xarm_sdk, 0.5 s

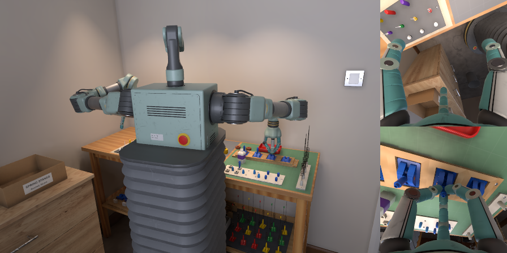R 597 -306 858, 1 0 -100, -38 -93 0, 5, tips 0 -11 145, 9 6 145, -8 5 145. L 374 439 1038, 0 0 -100, 0 -100 0, 142, tips 0 82 147, 71 -41 147, -71 -41 147. Base. Camera -825 -401 1446, 88 37 -30, 37 -93 -5
right.set_servo_cartesian([596.6, -306.2, 857.7, -179.8, -0.3, -22.2])
right.set_gripper_position(30)
right.move_thumb(0.0, -11.1, 144.8)
right.move_index(9.2, 5.7, 144.8)
right.move_middle(-8.5, 4.6, 145.4)
left.set_servo_cartesian([373.9, 439.4, 1038.4, 179.9, 0.1, 0.0])
left.set_gripper_position(850)
left.move_thumb(0.0, 82.0, 146.6)
left.move_index(71.1, -41.1, 146.5)
left.move_middle(-71.1, -41.0, 146.5)
base.move(0.0, 0.0, 0.0)

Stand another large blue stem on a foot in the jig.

right.set_servo_cartesian([594.3, -308.0, 841.3, -179.9, -0.2, -22.3])
right.set_gripper_position(101)
right.move_thumb(0.0, 9.2, 132.1)
right.move_index(-17.1, -8.5, 124.2)
right.move_middle(18.6, -11.1, 123.5)
left.set_servo_cartesian([373.6, 439.7, 1038.4, 180.0, 0.1, 0.0])
base.move(0.0, 0.1, 0.0)
